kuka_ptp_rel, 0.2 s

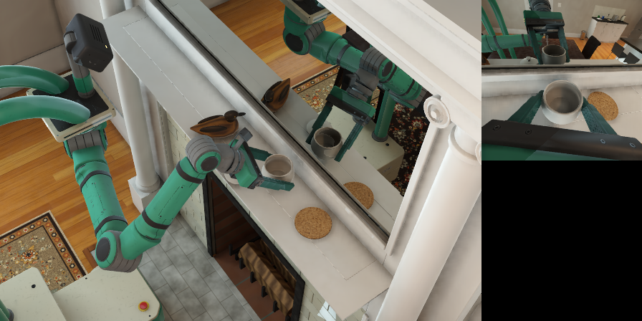R joints 107 87 -42 102 -91 87 9, 409 -529 66, 76 -20 -62, -26 -97 0, 87. Camera -267 -1313 1421, 35 51 -78, 82 -57 0

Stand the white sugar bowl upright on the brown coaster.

PTP_REL {A1 -0.16, A2 0.07, A3 -0.16, A4 -1.14, A5 -0.21, A6 -0.14, A7 -0.81}
GRIP(77.2)
